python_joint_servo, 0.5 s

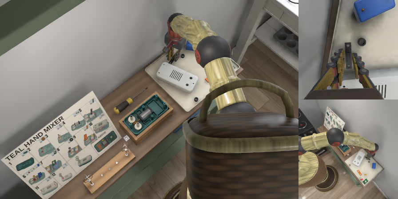R joints 5 45 29 60 0 45 47, 750 -57 25, 1 0 -100, -78 -63 -1, 20. Torso joints 312. Base. Camera -38 339 1439, 39 -13 -91, -33 -94 -1
arm.servo_j([0.080, 0.787, 0.504, 1.042, -0.001, 0.794, 0.815])
arm.gripper.move(0.020)
torso.move(0.312)
base.move(0.000, 0.000, 0.000)

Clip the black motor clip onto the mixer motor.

arm.servo_j([0.080, 0.783, 0.506, 1.045, -0.001, 0.792, 0.815])
arm.gripper.move(0.000)
